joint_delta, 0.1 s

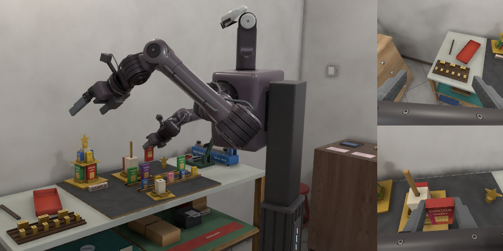R joints 61 42 -80 101 -34 -71 -58, 625 -170 176, 79 -24 -56, -29 -96 0, 44. L joints 99 136 -55 131 -71 19 -86, 323 504 468, 80 7 -60, 1 -99 -11, 110. Torso joints 785. Base. Camera -529 1318 653, 52 -83 -19, -85 -53 1

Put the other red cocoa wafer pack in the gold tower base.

R490415562435448472494498 B500500500
